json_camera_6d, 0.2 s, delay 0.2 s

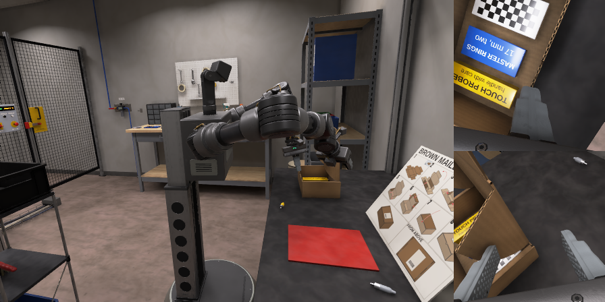R 453 56 992, 55 47 69, 73 12 -67, 74. L 354 87 1212, 24 97 6, -97 24 9, 0. Base. Camera 476, -5 -97 -24
{"right": {"position": [0.453, 0.056, 0.992], "rotation": [0.401, -0.874, 0.275, 0.731, 0.124, -0.671], "gripper": 0.074}, "left": {"position": [0.354, 0.087, 1.212], "rotation": [-0.072, 0.080, -0.994, -0.968, 0.236, 0.089], "gripper": 0.000}, "base": [0.000, 0.000, 0.000]}

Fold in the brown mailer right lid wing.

{"right": {"position": [0.475, 0.045, 1.031], "rotation": [0.273, -0.890, 0.364, 0.878, 0.075, -0.473], "gripper": 0.056}, "left": {"position": [0.355, 0.094, 1.214], "rotation": [-0.071, 0.078, -0.994, -0.971, 0.224, 0.087], "gripper": 0.000}, "base": [0.000, 0.000, 0.000]}
